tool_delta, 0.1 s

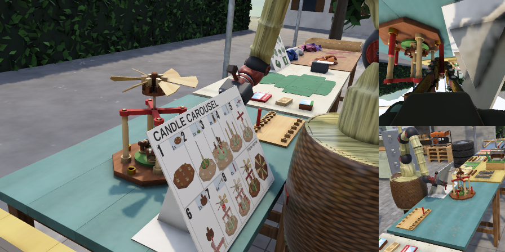R 74 358 892, -58 53 -62, 73 0 -68, 12. Base. Camera 500, 2 38 93, 100 -5 0

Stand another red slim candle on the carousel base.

R485496550503499501488 B500500500
